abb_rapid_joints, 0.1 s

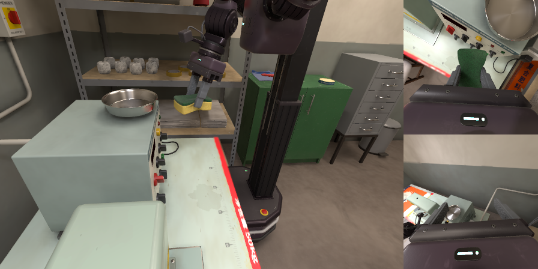R joints 131 32 -87 120 -58 -16 -22, 487 71 633, 75 53 -39, 54 -84 -11, 110. L joints 11 112 -21 134 -59 -9 -26, 382 398 293, 31 14 -94, 41 -91 1, 43. Torso joints 816. Camera 427 937 503, -11 -85 -51, -99 11 5
T_ROB_R: MoveAbsJ [130.6,32.0,-86.8,119.7,-58.4,-15.7,-22.0], vmax, fine, tool0;
T_ROB_R: g_MoveTo 110.0;
T_ROB_L: MoveAbsJ [11.0,111.8,-21.0,133.6,-59.5,-8.7,-26.3], vmax, fine, tool0;
T_ROB_L: g_MoveTo 43.0;
Set_torso [815.6];

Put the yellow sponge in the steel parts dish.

T_ROB_R: MoveAbsJ [130.5,31.9,-86.9,119.5,-58.3,-15.7,-22.1], vmax, fine, tool0;
T_ROB_L: MoveAbsJ [3.9,109.8,-4.4,129.5,-67.0,-3.2,-27.3], vmax, fine, tool0;
T_ROB_L: g_MoveTo 41.3;
